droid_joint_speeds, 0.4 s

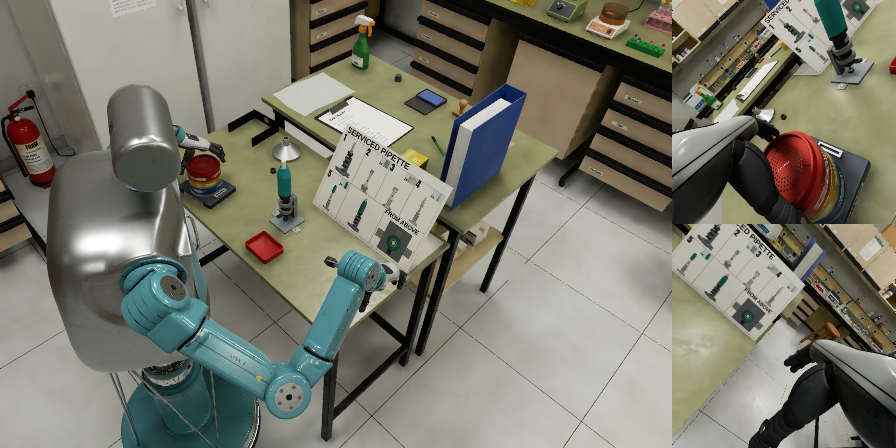R joints 50 32 -28 106 43 -89 14, 550 -199 207, 0 0 -100, 92 39 0, 96, tips 15 -12 123, 21 106 124, 4 106 125. L joints -32 19 64 128 60 -79 -17, 217 521 112, 0 -1 -100, -98 -21 0, 96, tips 15 24 116, 21 -118 117, 4 -119 118. Torso joints 313. Base. Camera 169 -858 1226, 25 65 -72, 95 -32 4

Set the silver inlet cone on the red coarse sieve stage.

[0.00, 0.00, 0.00, 0.00, 0.00, 0.00, 0.00, 0.00, 0.000, 0.000, 0.000, 0.000, 0.000, 0.000, 0.000, 0.000, 0.000, 0.31, 0.53, -0.17, -0.13, -0.21, -0.20, 0.61, 0.00, 0.000, -0.003, 0.003, 0.000, 0.009, 0.004, 0.000, 0.007, 0.005, 0.000, 0.000, 0.000, 0.000]
